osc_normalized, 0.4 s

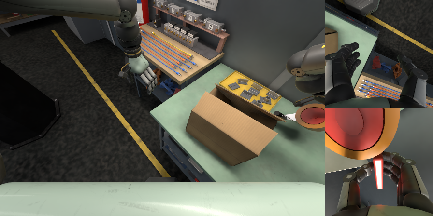R 427 -684 233, -1 -89 -45, 100 -2 1, 16, tips 0 -18 144, 23 16 147, 0 16 146, -23 15 146. L 544 94 207, -6 -5 -100, 47 88 -7, 92, tips 0 56 145, 23 -54 147, 0 -54 147, -23 -54 147. Base. Head 0 55. Camera 129 -2 624, 57 0 -82, 0 -100 0

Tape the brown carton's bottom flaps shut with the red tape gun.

[0.300, 0.324, 0.160, 0.015, -0.189, 0.376, 0.99, 0.000, 0.000, 0.000, 0.000, 0.000, 0.000, 0.000, 0.000, 0.000, 0.000, 0.000, 0.000, 0.000, 0.000, 0.000, 0.000, 0.000, 0.000, -0.48, 0.000, 0.000, 0.000, 0.000, 0.000, 0.000, 0.000, 0.000, 0.000, 0.000, 0.000, 0.000, 0.000, 0.000, 0.000, 0.000, 0.000]
